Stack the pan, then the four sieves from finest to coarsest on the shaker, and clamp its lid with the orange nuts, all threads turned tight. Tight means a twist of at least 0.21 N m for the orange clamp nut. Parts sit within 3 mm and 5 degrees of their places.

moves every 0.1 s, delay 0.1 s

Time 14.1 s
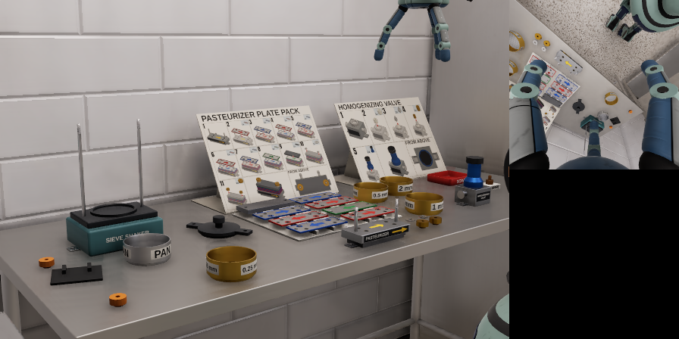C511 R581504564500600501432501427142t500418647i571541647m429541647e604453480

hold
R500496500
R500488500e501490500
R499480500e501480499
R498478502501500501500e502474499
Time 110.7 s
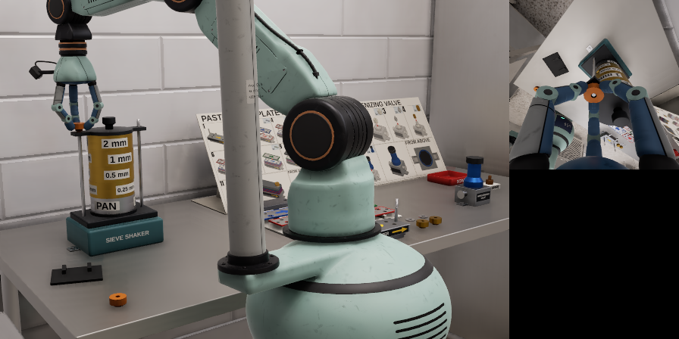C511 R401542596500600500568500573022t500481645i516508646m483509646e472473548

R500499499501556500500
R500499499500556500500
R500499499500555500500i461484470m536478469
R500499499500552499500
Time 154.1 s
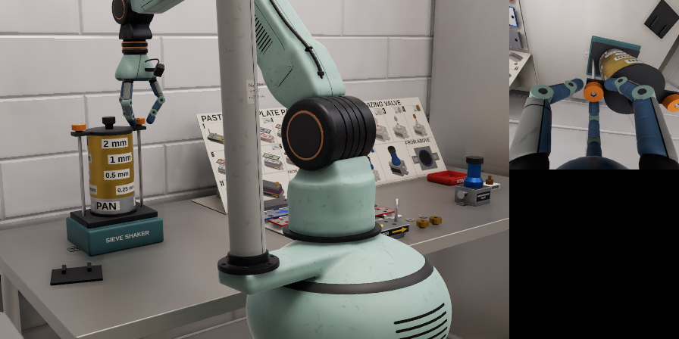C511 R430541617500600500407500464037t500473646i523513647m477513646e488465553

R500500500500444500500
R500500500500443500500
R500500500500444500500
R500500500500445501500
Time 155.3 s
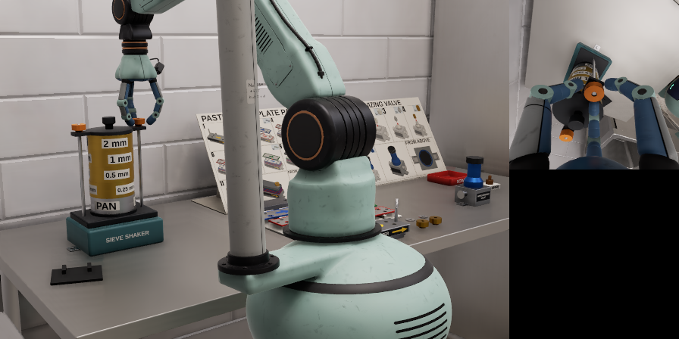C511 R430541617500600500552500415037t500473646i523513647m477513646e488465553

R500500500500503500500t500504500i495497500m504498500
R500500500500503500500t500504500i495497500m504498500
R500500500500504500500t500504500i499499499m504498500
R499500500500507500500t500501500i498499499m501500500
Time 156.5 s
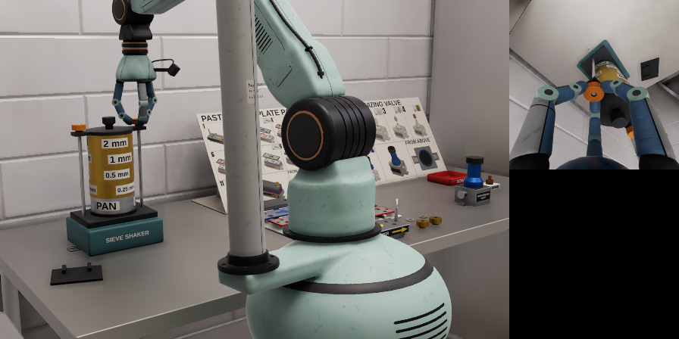C511 R430542617500600500436500423022t500480646i517510646m485511645e488465553

R500499500500555500500i465480472m531479474
R500499500500555500500
R500499500500557500500
R500499500500557499500
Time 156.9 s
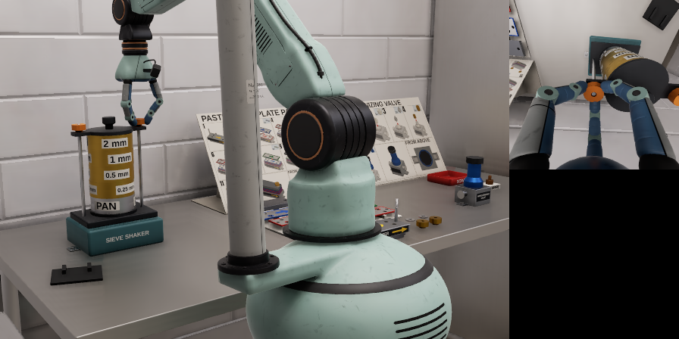C511 R430542617500600500400500494022t500480646i517510646m485510645e488465553

R500499499500555499500
R500499499501555500500
R500499499501556500500
R500499499500555500500m531478474
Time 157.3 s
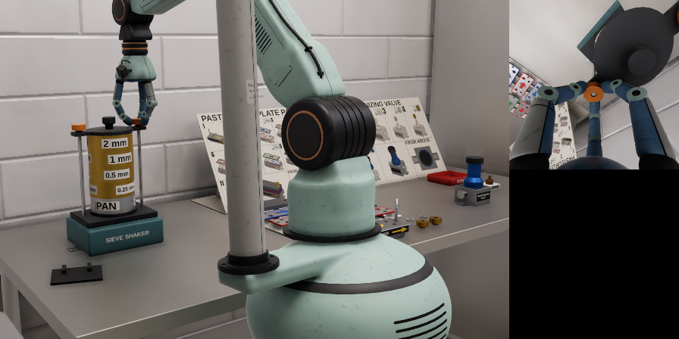C511 R430542617500600500430500571022t500480646i516510646m485510645e488465553

R500499499500556500500
R500499499500556499500
R499499499500557499500
R499499499500556500500
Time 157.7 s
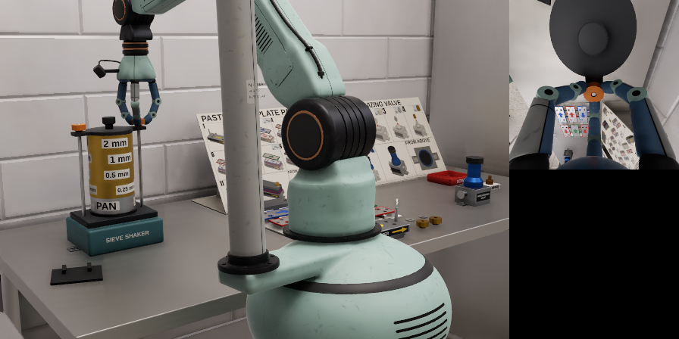C511 R431542617500600500504500600022t500481646i516510646m484510645e488465553

R499499499500555500500
R499499499500556500500i467479473
R499499499500557499500
R499499499500555499500
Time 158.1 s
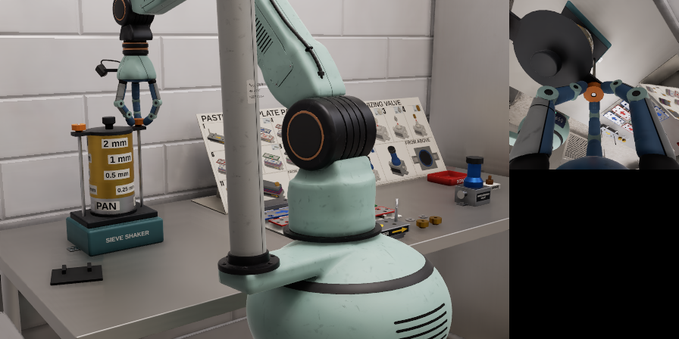C511 R431542617500600500577500563022t500481646i516510646m484510645e488465553

R499499500501556500500
R499499500501556500500
R499499500500556500500
R499499500500551499500
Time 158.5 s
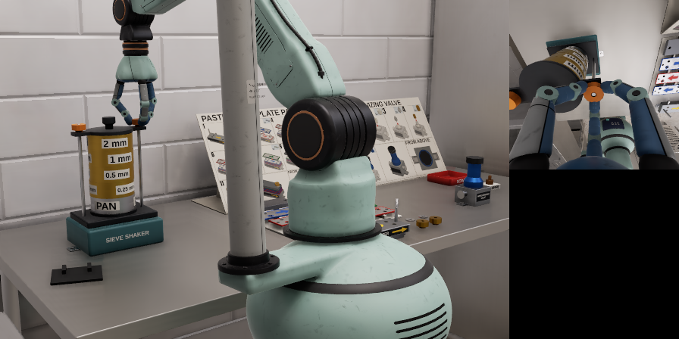C511 R431542617500600500599500485022t500480646i516510646m484510645e488465553

R499499500500533499500
Rm531477474
hold
hold
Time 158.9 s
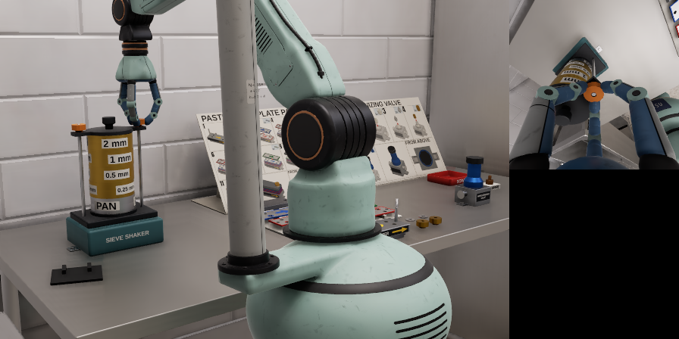C511 R431542617500600500580500440022t500480646i516510646m484510645e488465553

R499499500500498500500t500515493i481488489m517487489
R499499500500497500500t500501500i499500500m501500500
R499499500500496500500t500498500i502501500m498501500
R499500500500492500500t500496500i503501500m497502500
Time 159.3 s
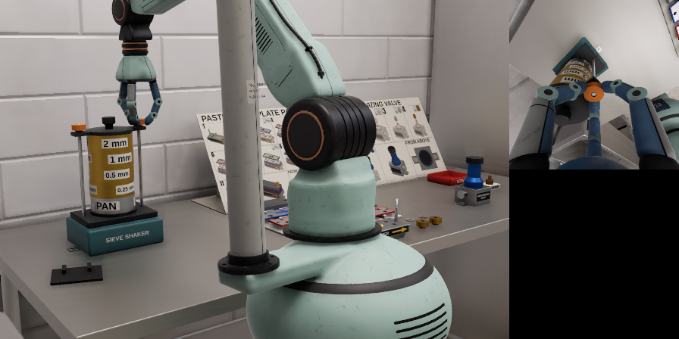C511 R431542617500600500581500441024t500480646i517511647m483510646e488465553

R500500500500474501500t500495499i505502499m495502499
R500500501500455501500t500495500i505501499m495502500
R500500501500446500500
R500500500500445500500t500499501
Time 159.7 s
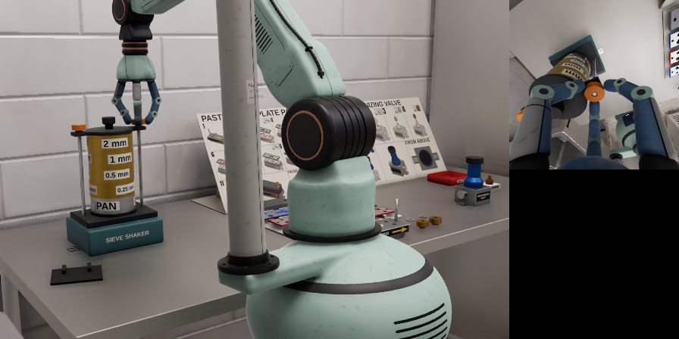C511 R430541617500600500597501475035t500474646i522513646m479513646e488465553

R500500500499444500500i500500501m499500501
R500500500499444500500
R500500500500445501500
R500500500500445501500
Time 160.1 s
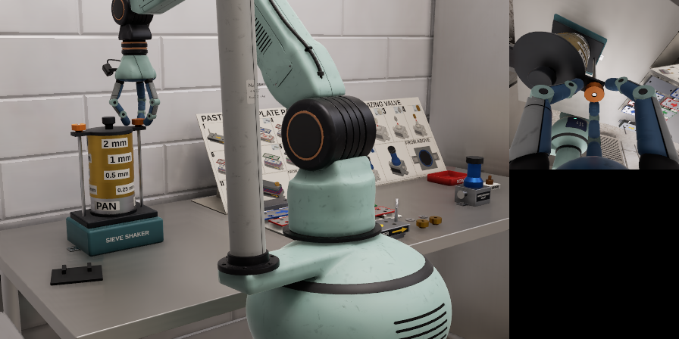C511 R430542617500600500583500555038t500473647i524513647m477514647e488465553

R501500500500443500500
R500500500499444500500
R500500500499444501500
R500500500500445501500
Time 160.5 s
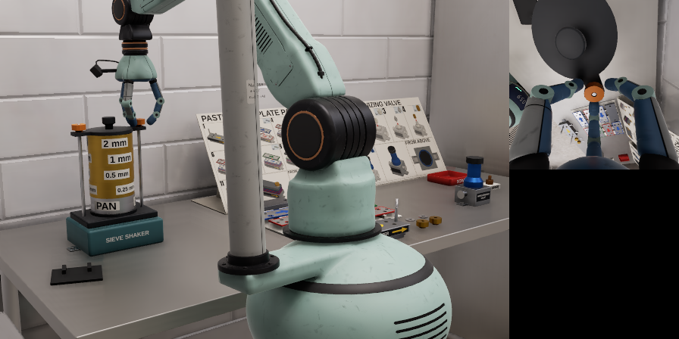C511 R430542617500600500515500599038t500473647i523513647m477513647e488465553

R500500500500444500500
R500500500500445500500
R500500500500443500500
R500500500500443500500
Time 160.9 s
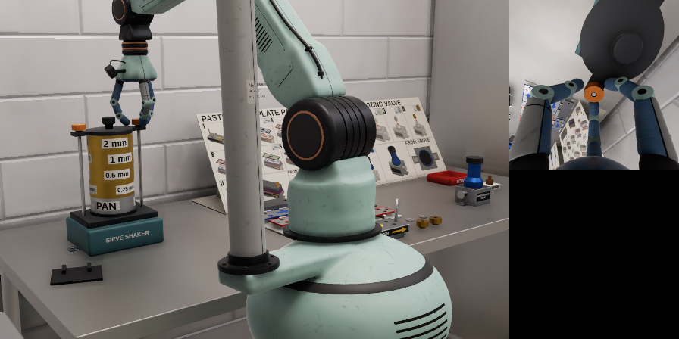C511 R430542617500600500438500578038t500473647i523513647m477513647e488465553

R500500500499443500500
R500500500499445500500
R500500500500444501500
R500500500500445501500
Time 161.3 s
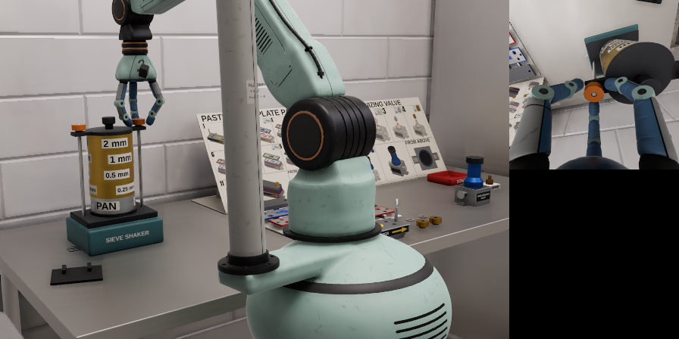C511 R430542617500600500400500505038t500473647i523513647m477513647e488465553

R500500500500444500500
R500500500500445500500
R500500500500444500500
R500500500500444500500
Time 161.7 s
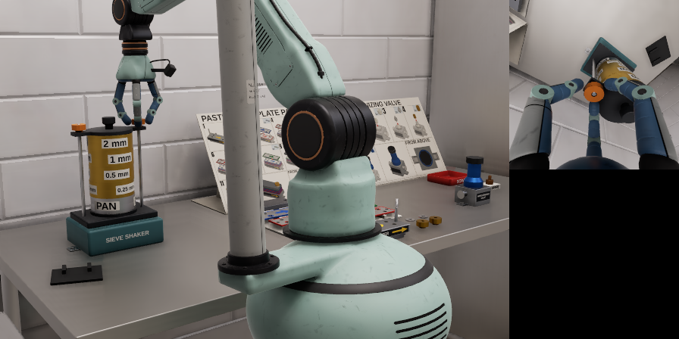C511 R430542617500600500429500429038t500473647i523513647m477513647e488465553

R500500500499445500500
R500500500499445501500
R500500500500444501500
R500500500500448501500
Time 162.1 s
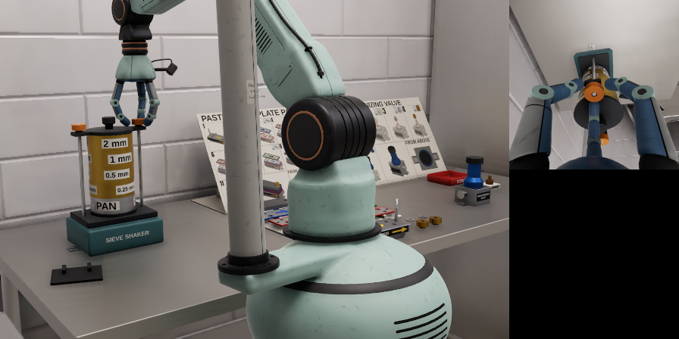C511 R430542617500600500505500400038t500473647i523513647m477513647e488465554

R500500500500468500500
R500500500500489500500
R500500500500498500500
hold
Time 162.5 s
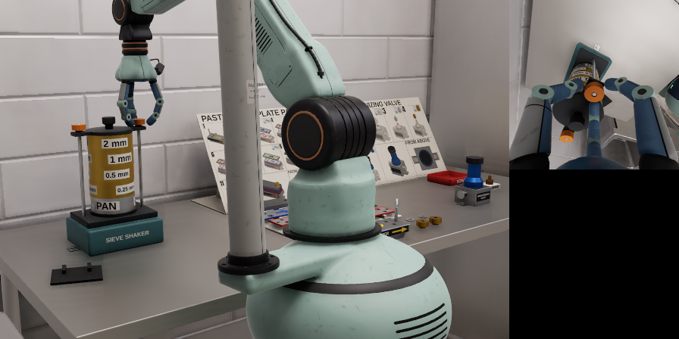C511 R430542617500600500552500415038t500473647i523513647m477513647e488465553

hold
R500500500500502500500t500505500i495497500m505497500
R500500500500503500500
R500500500500504500500t500505500i495497500m505497500
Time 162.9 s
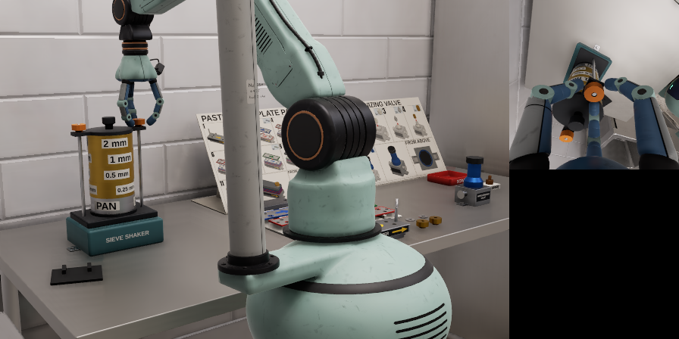C511 R430542617500600500551500414036t500474647i522513647m477513647e488465553

R499500500500504500500t500505500i495497500m505497500
R499500500500503500500t500509496i488493494m511493494
R500500500500507500500t500520489i474485482m525485483
R500500500500525500500t500527483i466481473m532481474
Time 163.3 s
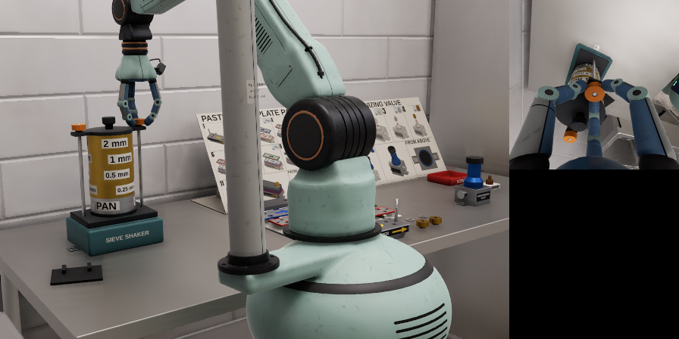C511 R430542617500600500547500412026t500479647i518510647m482510647e488465553

R500499500501545500500t500524486i468483477m529483478
R500499500501554499500t500526484i465483473m532481474
R500499500500556499500t500528483i463483470m533478472
R500499500500556500500t500528482i462483469m533477471
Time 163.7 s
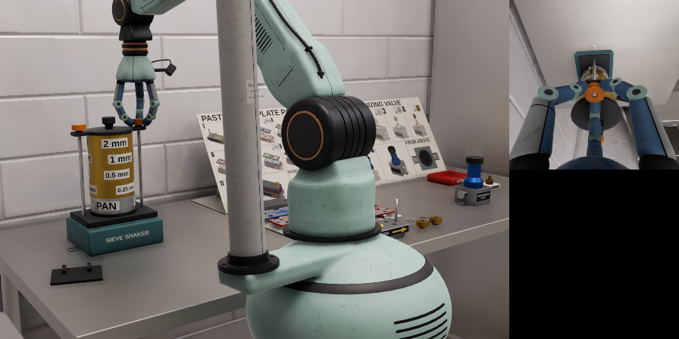C511 R430542617500600500493500400022t500481645i518508646m485511646e488465553

R500498499500556500500i461483469
R499498499500555500500t500528482
R499499500500556499500t500529482m534477470
R499498500501555499500
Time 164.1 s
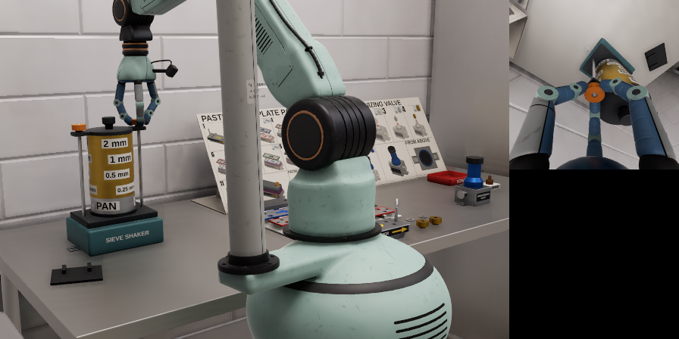C511 R431542617500600500421500439022t500481645i518507646m484510645e488465553

R499498500501556500500
R499499500500555500500
R499499500500556500500i461484469
R499498500500555499500
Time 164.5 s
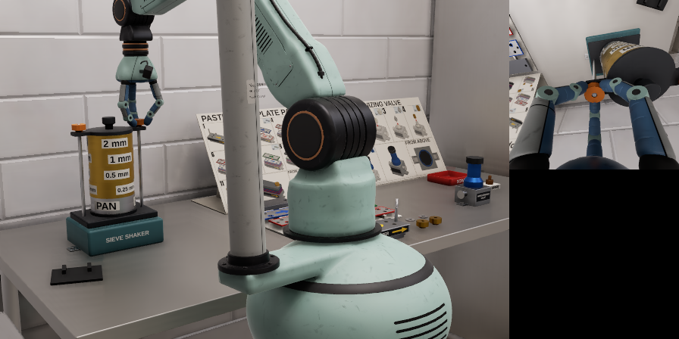C511 R431542617500600500401500517022t500481645i518507646m484510645e488465553

R499498500500556499500
R499499500501557500500
R499499500501556500500
R499498501500556500500i461485469m534477470
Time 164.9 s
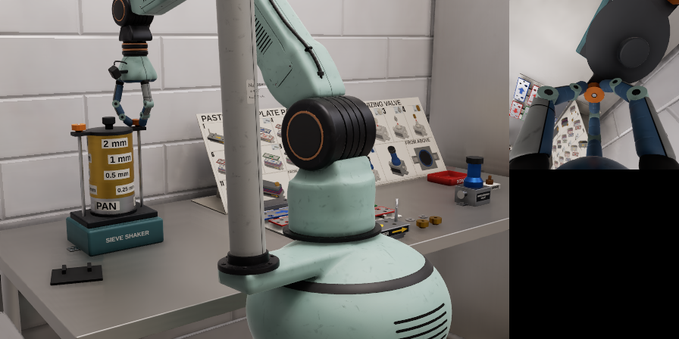C511 R431542617500600500446500584022t500481645i517508646m484510645e488465553

R499498501500556500500
R499499501500555499500
R500499500500557499500
R500498500501556500500
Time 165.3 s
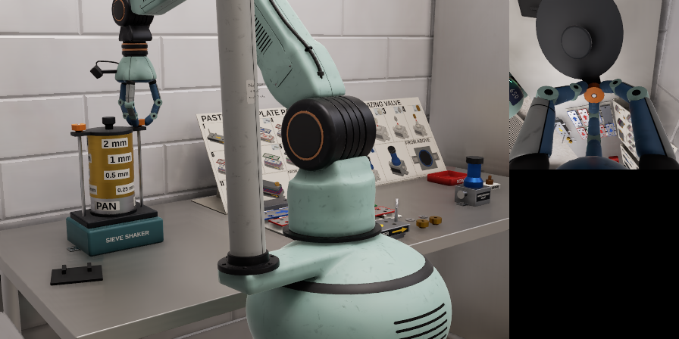C511 R430542617500600500526500597022t500481645i516509645m483510646e488465554

R500498500501556500500
R500499500500556500500
R500499500500556500500
R500498500501557499500
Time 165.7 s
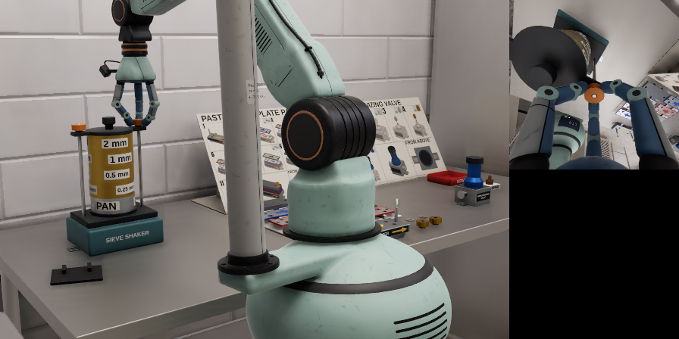C511 R430542617500600500589500546022t500481645i516509645m482509646e488465554

R500498499501555499500
R500499499500556500500
R500499499500552500500
R500498499500533500500
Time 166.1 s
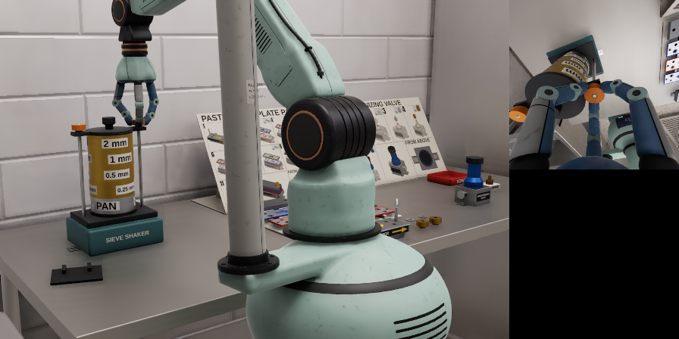C511 R430542617500600500594500465022t500481645i516510645m482510646e488465554

R500498499500512500500
hold
hold
hold
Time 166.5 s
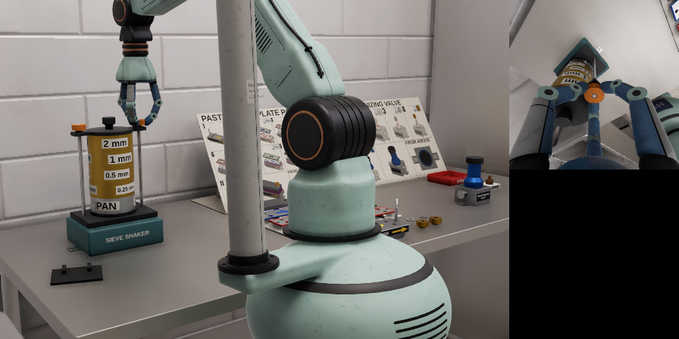C511 R430542617500600500579500439022t500481645i516509645m482510646e488465554

R499498499500498500500t500518491i475489485m524485485
R499498499500497500500t500503499i495498498m505497498
R499499499500496500500t500498500i501501500m499501500
R500499499500492500500t500497500i503501500m497501500
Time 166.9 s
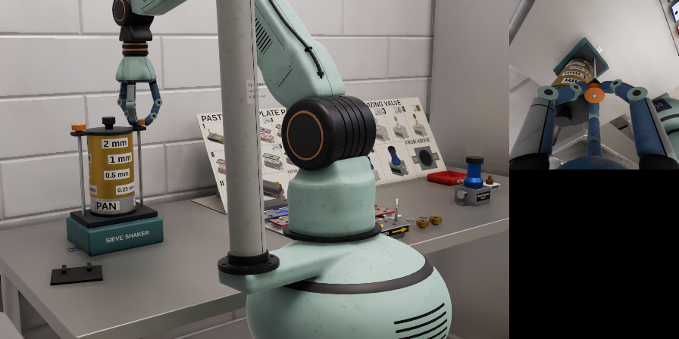C511 R430542617500600500581500441024t500481646i517510646m482510646e488465554

R500499499500474500500t500496499i502501499m497501499
R500500500500455500500
R500500500500446500500t500499500m498501500
R500501500500445501500
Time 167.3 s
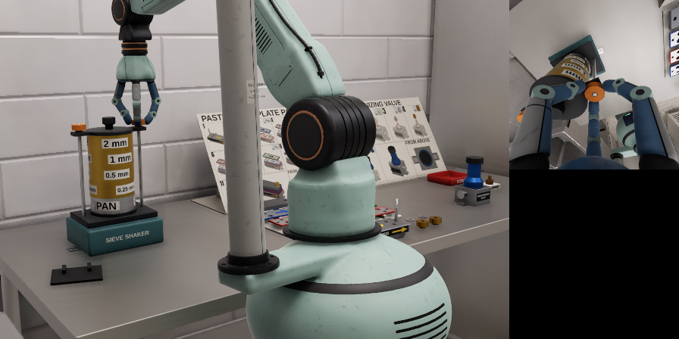C511 R430542617500600500597500475031t500476645i520512646m479511646e488465553

R500500500500444501500
R500500500500444500500t500499501i502501501m499501501
R500500500500443500500t500498501i503501501
R500500500499443500500t500498501
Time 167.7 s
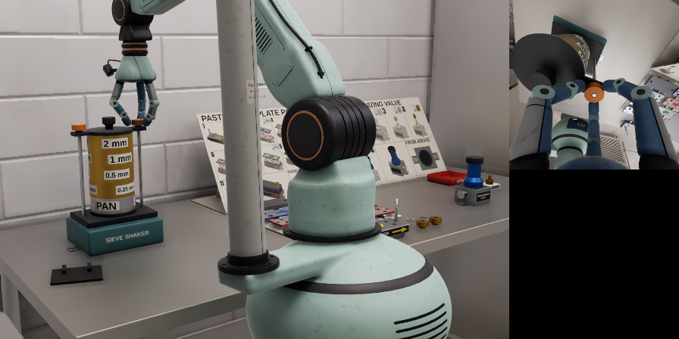C511 R430542617500600501584500554032t500476646i520512646m478512646e488465553

R500499500499445500500t500498500i502501500m499501500
R500500500500444501500i501501500
R500500500500444501500t500499500
R500500500499443500500
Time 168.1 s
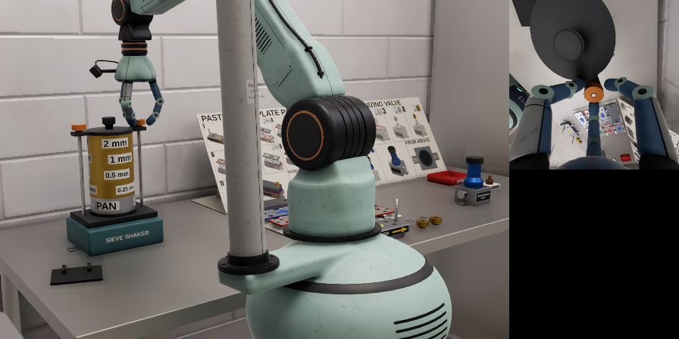C511 R430542617500600500517500599037t500474646i523513646m477513647e488465553

R500500500499444500500
R500500501500445500500
R500500500500443501500
R500500500500444501500
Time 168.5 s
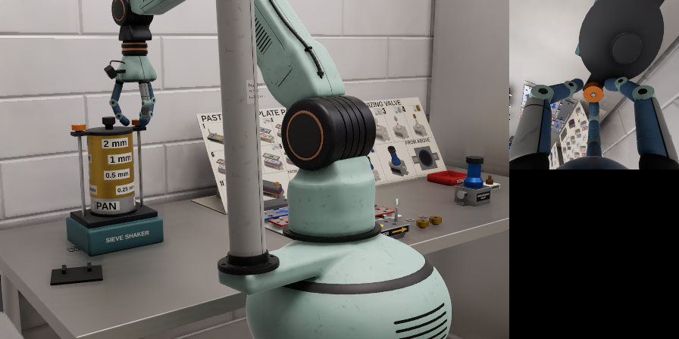C511 R430542617500600500438500578038t500473646i523513646m477513647e488465553

R500500500500444500500
R500500500500444500500
R500500500500444500500
R500500500500444500500
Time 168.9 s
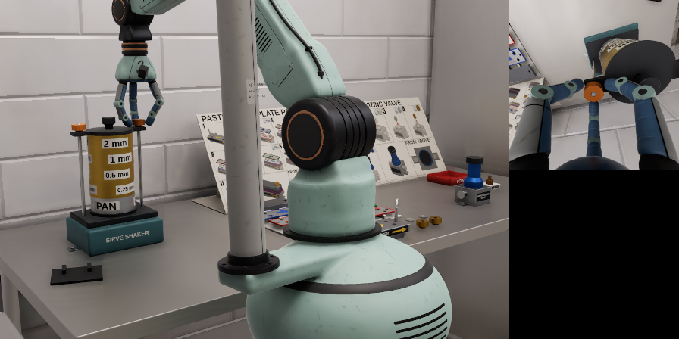C511 R430542617500600500400500506038t500473646i523513646m476513647e488465553

R500500500499444500500
R500500500499444500500
R500500500500444501500
R500500500500445501500
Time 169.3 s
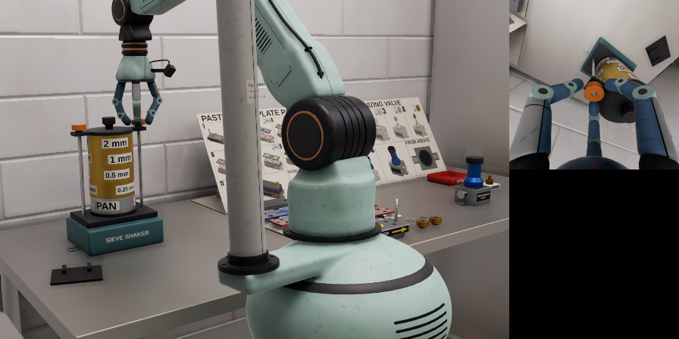C511 R430542617500600500429500429038t500473646i523513646m476513647e488465554

R500500500500445500500
R500500500500445500500
R500500500500444500500
R500500500500448501500
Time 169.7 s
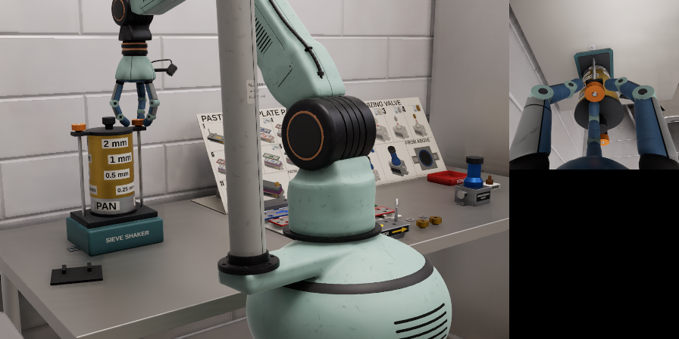C511 R430542617500600500505500400038t500473646i523513646m476513647e488465553

R500500500500467501500
R500500500500488500500
hold
hold
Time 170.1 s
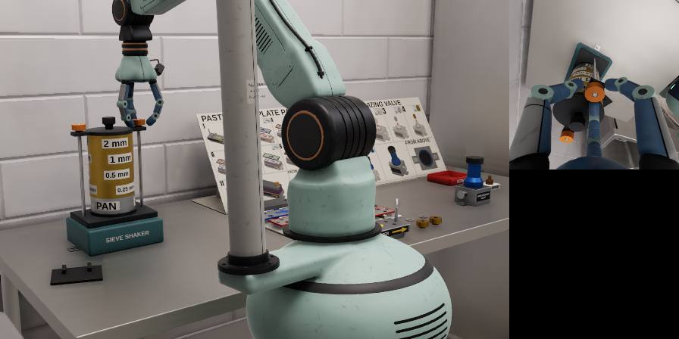C511 R430542617500600500552500415038t500473646i523513646m476513647e488465553

R500500500500502500500t500504500i496498500m504498500
R500500500500503500500
R500500500500503500500t500504500i496498500m504498500
R500500500500504500500t500504500i496498500m504498500
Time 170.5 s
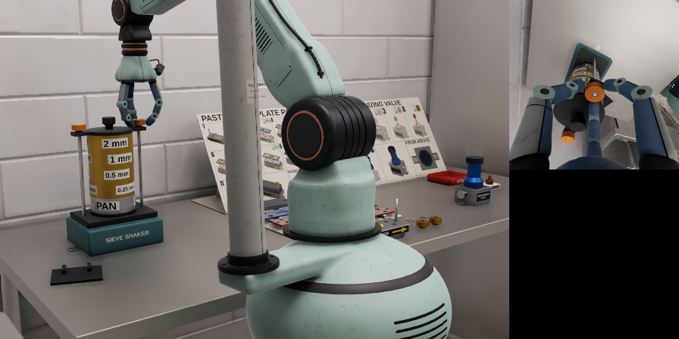C511 R430542617500600500550500413032t500476646i521512646m479512647e488465553

R500500500500504500500t500504500i501500500m504498500
R500500500500507500500t500500499i499499499m501499499
R500500500500524500500t500511494i483491491m516491491
R500500500500543500500t500521489i471484482m527484482
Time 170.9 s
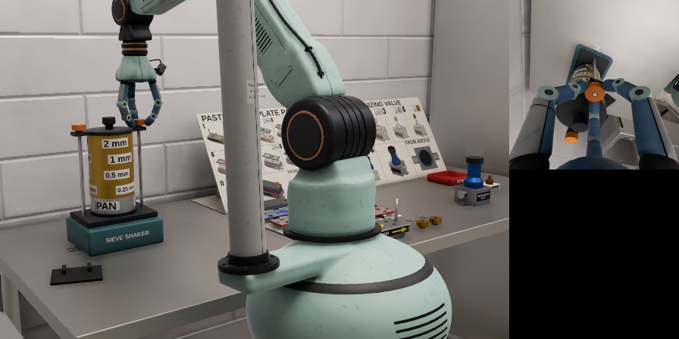C511 R430542617500600500544500410028t500479646i520511647m481511647e488465553

R500500500500551499500t500522489i471485482m527484482
R501499500500553499500t500523487i469483478m529483479
R501499499501554500500t500526484i466481474m532482475
R500499499501554500500t500529482i463480470m535480471
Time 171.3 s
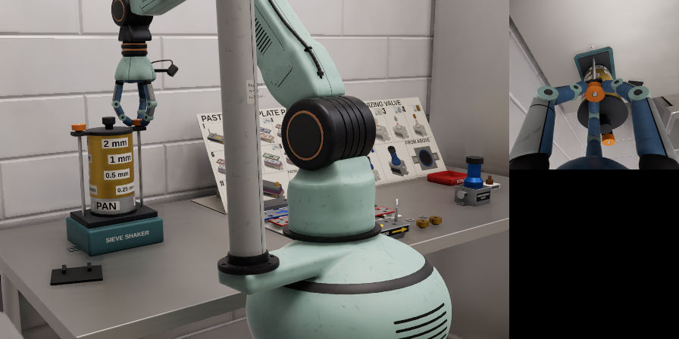C511 R430542617500600500475500403023t500481645i518510645m484509645e488465554

R500499499500554499500
R500499499500553499500m535481472
R500499499500553500500
R500499499500555500500
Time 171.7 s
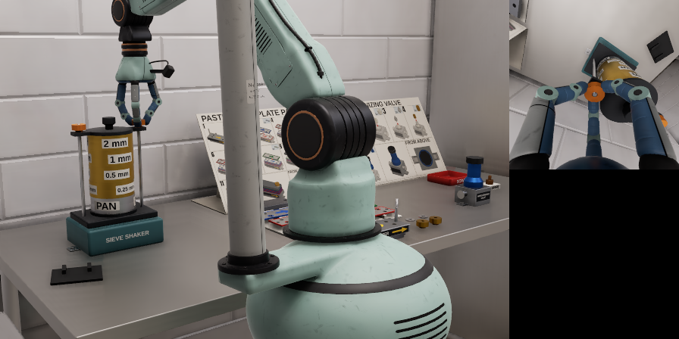C511 R430542617500600500413501450022t500481645i518510645m484508645e488465553

R500499499500554500500
R499499499500553499500
R499499499500553499500
R499499499501554500500
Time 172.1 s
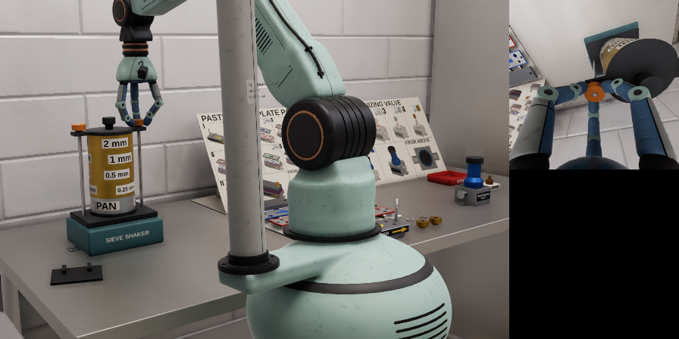C511 R431542617500600500404500528022t500481645i518510645m484508645e488465554

R499499499501554500500
R498499499500554500500
R498499499500554500500
R498499499500554500500
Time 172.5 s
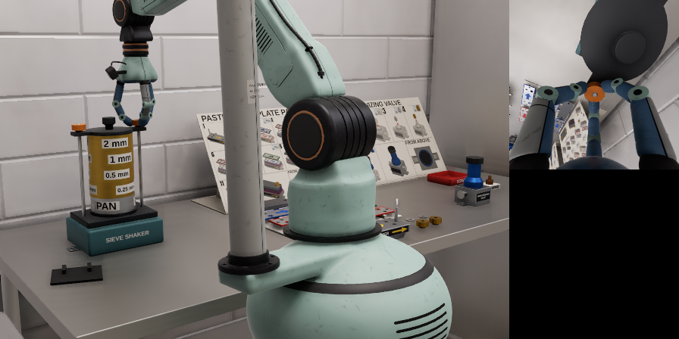C511 R431542617500600500454500589022t500481645i518509645m484509645e488465554

R498499500500554499500
R498499500500550499500
R497499500501531500500
R497499501501513500500
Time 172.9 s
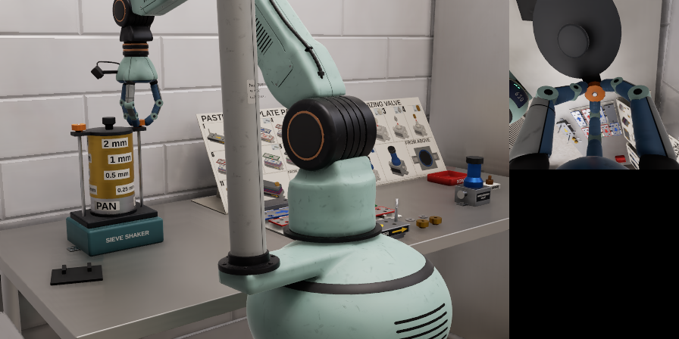C511 R431542617500600499529501596022t500481645i519508645m486510645e488465554

Ri461483471m532478473
R497499501
R497499501500502501500
R497499501500514500500i460484470m530477473
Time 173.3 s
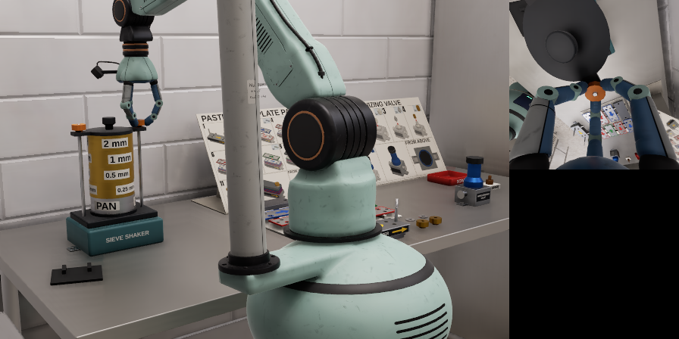C511 R431542616500600500540500592022t500481645i520507645m486511645e488465553

R497499501500528500500
R497499501500535500500
R498499501501534500500
R498499502501522500500t501528482i459485470m530476473
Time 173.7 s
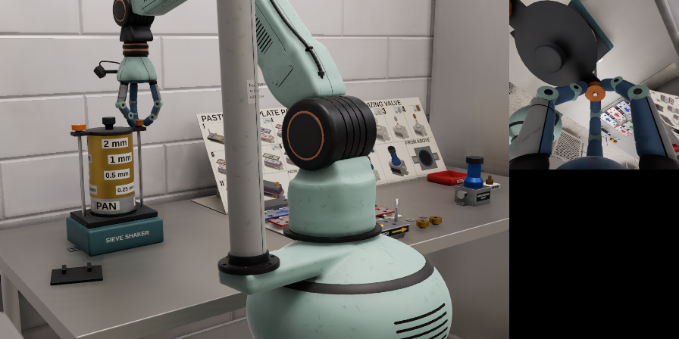C511 R431542616500600499567501574022t500481645i520507645m486511645e488465553

hold
Rt501528482i458487469m528474473
hold
Rt501522488i466486478m524482482
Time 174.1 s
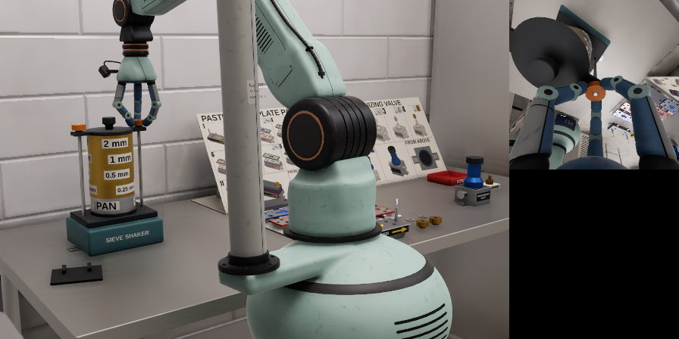C511 R431542616500600500580500560022t500481645i521507645m487512645e488465553

R498498503t500508496i487496495m508492495
R498497503t500499500i501500500m499500500
R498496503t500497500i502501500m497501500
R498496502t500496500i504503500m497502500
